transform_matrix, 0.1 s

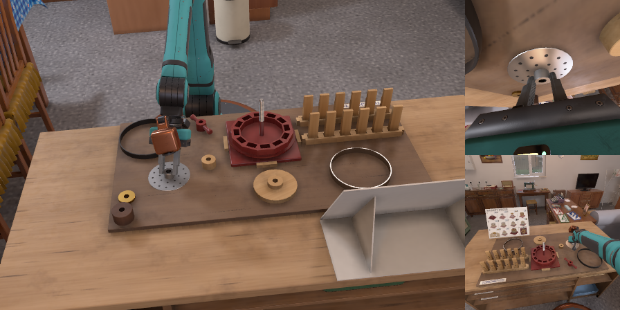R 635 -52 37, 57 -10 -81, 18 98 0, 29. Camera 1721 183 1049, -75 -3 -66, 0 100 -4
matrix: -0.801 0.175 0.572 0.635 0.144 0.985 -0.100 -0.052 -0.581 0.003 -0.814 0.037; gripper: 0.029

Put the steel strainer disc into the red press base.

matrix: -0.801 0.175 0.573 0.635 0.144 0.985 -0.100 -0.050 -0.582 0.003 -0.813 0.061; gripper: 0.019
